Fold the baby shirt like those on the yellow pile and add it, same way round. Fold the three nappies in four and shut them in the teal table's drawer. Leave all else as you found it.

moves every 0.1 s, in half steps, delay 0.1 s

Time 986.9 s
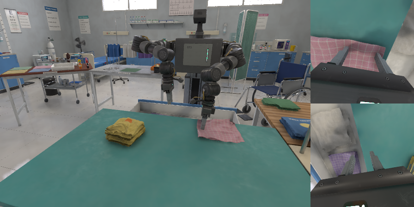C522 R524602507511599489473492404044e474515555 L568623472491600503528500596079e617533511

L500490500499500503500
R502502499 L500480500499500503496
R506502498 L504468501
R507504496 L507462502498498501492
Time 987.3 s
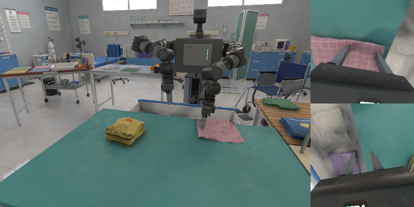C522 R524602507511599489473492404044e474516555 L568621472490599503528501596079e618532510

R509504495 L509462501498498501496
R511504494 L509468503498498501500
R520504489 L518478502
R530506483 L525486504497498499492
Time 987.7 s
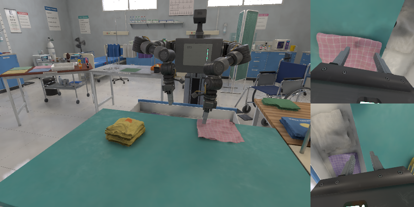C522 R525603506511599489473492404044e475516554 L570614473489599501527502596073e623528509

R549506477501500497500 L540488506
R566506471501498497500e559504469 L553490507497498499487
R581506464e576506464 L568490507
R590508459499496498500e587504464 L573492509498498501496
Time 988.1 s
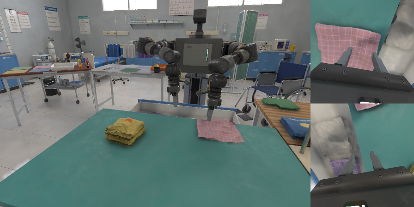C522 R535604501513599490473493404044e483517550 L577612474490599499526503596060e631525507

R595508457499496498500 L578492507497496499500
R595510455499496498500 L577494510499496498497
R593508458499496498500 L572492507499498498500
R585512463 L566496507499498498500e564488502
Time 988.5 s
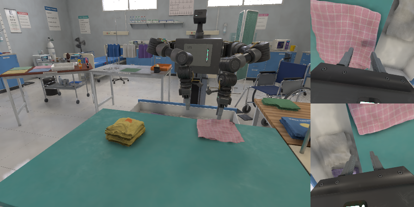C522 R552605493514599490476494403044e500519544 L592611475491600498524504597053e647524505

R571512468499498498500 L556496504
R556512473497498499500 L544498504499498498497
R541516478 L530504502499498496500
R532522483498496501500 L522510501
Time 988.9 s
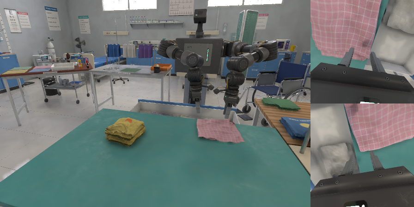C522 R565608487515598490477494403044e517522541 L602610476491600497523505597050e658522506

R525526485501498504500 L515516501499498496500
R521528487501498504500 L513520502499498496500
R518526490501498504500 L511520501499498496500
R511522494499498504500 L508516499
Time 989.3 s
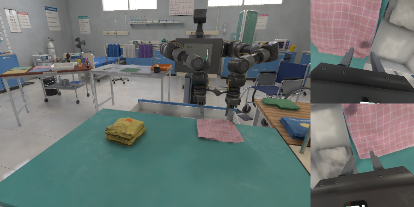C522 R570613485513599491479494402044e527526540 L605613476494600496522505597050e659524506

hold
L501504502
R500500500
R500500500
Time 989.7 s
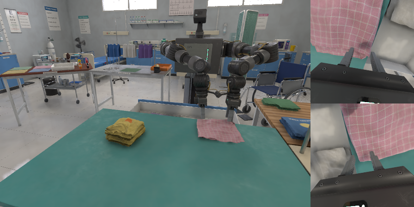C522 R571615484512599491480493402044e531528541 L605615476495600496522505597050e659525506

hold
R500502500499500498500 L499500503501500497497
R501504502501498496500 L497502509501498497500
R499506503 L496504514
R499508503500498494500 L495508516502498499500
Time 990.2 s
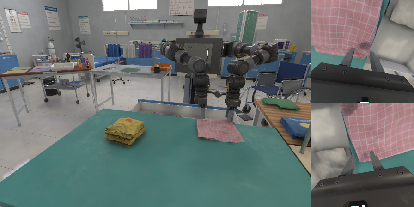C522 R571615484513599491480493402044e530528540 L605615477496600496522505598047e659525506

R501512502500498494500 L498510511502498499500
R501514502 L498514507
R501516502 L497516503500500500497
R501516502499500498500 L499518503
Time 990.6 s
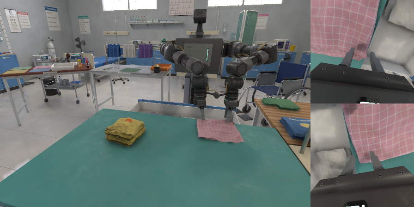C522 R571617484516598491481494402044e528530540 L605617479496600497520504598047e658526506

R501518502 L499518503
R501514502499500498500 L501514502
R498510501 L500510500
hold
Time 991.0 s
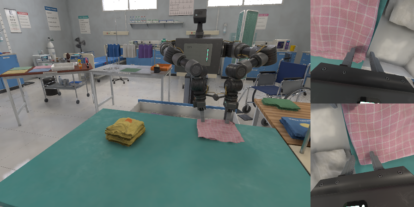C522 R571620485517598491481494402044e527532540 L604620480496600497521504598044e658528506

hold
hold
hold
R500502500 L498502501
R500504500 L498504501
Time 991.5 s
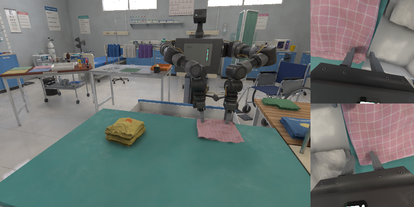C522 R571621485518598491481494402044e527533540 L605621479496600497521504598044e658529506

R502506499 L500506500
R502506499 L500506500
R502506499 L500508500
R500506500 L500508500
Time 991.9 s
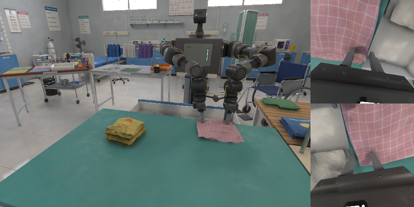C522 R571622484517598491481494402044e528533540 L604622479496600497520504598044e658529506

R500506500 L500506500
R502506499 L498506501
R502506499 L498506501
L498508501
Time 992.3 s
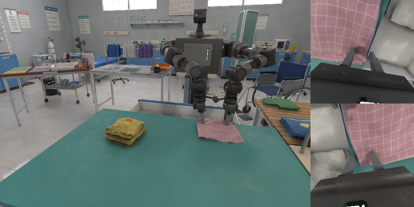C522 R571623484517598491481494402044e528534540 L604623479496600497520504598044e658530506

L500508500
R502506499500500500496 L500508500502500499497
hold
hold
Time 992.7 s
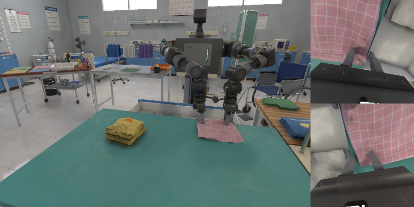C522 R571623485517598491481495402041e529534541 L604623479496600497520504598041e657531506

L501506502
R501506497499500498495 L501506502503500501495
L500508500
R501506497500500500495 L500508500502500499496
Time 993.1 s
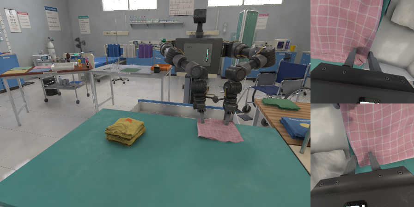C522 R572623485518598491481495402036e529534541 L604623479496600497520504598036e657531506

hold
R502504499500500500496 L503508501502500499495
hold
R500506500500500500496 L503506501503500501496
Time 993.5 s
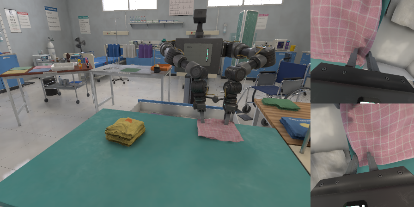C522 R572623484518598491481494402027e529534541 L604623479496600496520504598028e657531506

hold
R502506499500500500495 L503508501502500499496
hold
R500506500502500499495 L501506502502500499495
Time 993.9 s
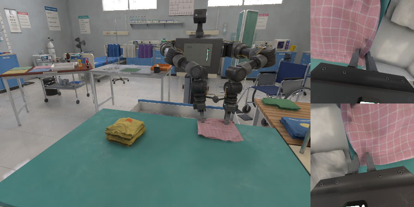C522 R572623484517598490481494402020e529534541 L604623479496600497520504598021e658531506

hold
R500506500502500499495 L502508499502500499495
R500506500500500500500
R500508500500500500496 L500508500500500500495
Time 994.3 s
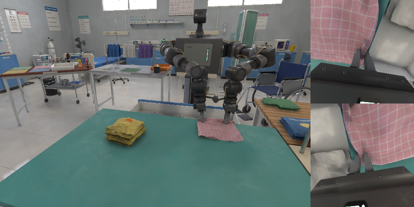C522 R572623484518598491481494402012e529534541 L604623479496600497520504598014e657531506

hold
R502508499502500499497 L502506499502500499497
L502508499502500499500
R499508498
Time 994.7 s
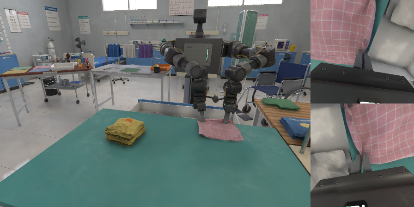C522 R572623485518598491481494402006e528534541 L604623480496600497520504598003e657531506

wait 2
L501506497
R500506500
hold
L501508497
R499508498500500500490
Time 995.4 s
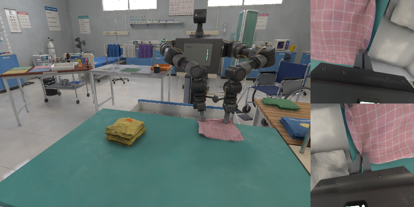C522 R572622485518598491481494402005e528534541 L604623480496600497520504598003e657531506

L502506499
hold
R498506501
L501508497
hold
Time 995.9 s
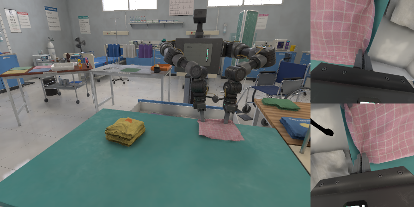C522 R572622484518598490481494402003e528534540 L604623480496600497520504598003e657531506

hold
hold
R499506498 L502506499
hold
R500508500
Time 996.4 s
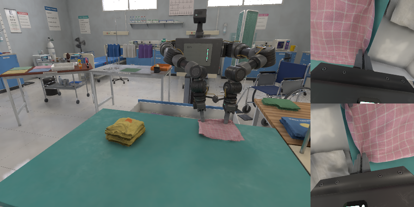C522 R572623484518598490481494402003e528534540 L604623480496600497520504598003e657531506

L502508499
hold
hold
L502506499
hold
hold
R500506500 L502508499
hold
hold
L502506499
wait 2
L502508499
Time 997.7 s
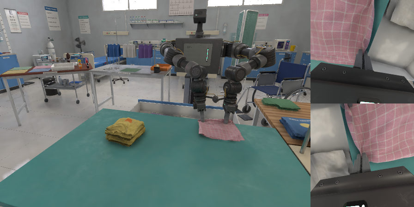C522 R572623484518598490481494402003e528534540 L604623480496600497520504598003e657531506

hold
L502506499
hold
R500508500
L502508499
hold
R500506500
L502506499
hold
hold
R500508500 L502508499
hold
R500506500 L502506499
hold
hold
R500508500 L502508499
hold
hold
R499506498 L502506499
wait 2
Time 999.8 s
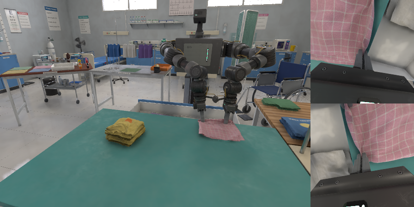C522 R572623484518598491481494402003e528534541 L604623480496600497520504598003e657531506

R500508500 L502508499
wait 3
R498500501500504500500 L502500499498502501500
R498492501496508501500 L502492499496504501500
R498482501494510500500 L503480497492508503500
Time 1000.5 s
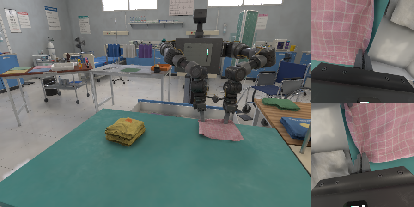C522 R572623484518598490481494402002e528534541 L604623480496600497521504598003e658531506

R498472501492512501500 L501470497489508504500
R499466503489510499500 L503462501488508502500
R501462502490510501500 L503460501488506502500
R501462504490506501500 L503460501490504501500
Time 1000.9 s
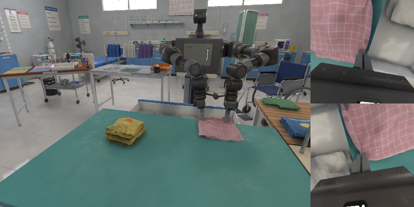C522 R572618484517597484474489404002e522531540 L604619479494599491525511596003e661528506

R501460504492504501500 L503462501491500503500
R503458508489500499500 L504458505490500501500
R504456511491500499500 L507456508492500501500
R505454515491500499500 L508452510491500499500
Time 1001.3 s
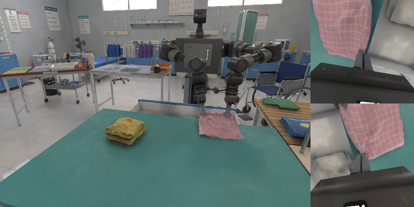C522 R572611485516596478471483406002e518527540 L605611480492598484526517595003e665524507

R508452516491502499500 L508452512491500499500e513462506
R508452518491500499500 L509452514491500499500e509452508
R509454520493500498500 L510454516494500500500e510446509
R509454520494500500500 L510456516496498499500e510452509
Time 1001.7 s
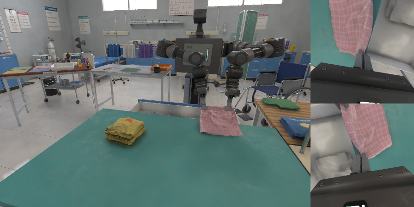C522 R574602488517594472471477407002e513522541 L606602482492597478527523594003e668517508

R511458521495500497500 L512458517495498497500e506450511
R515460525495500497500 L513460521495500497500e506448513
R517460530495500497500 L515460527495500497500e509450514
R519458538495500497500 L517460532e518456515
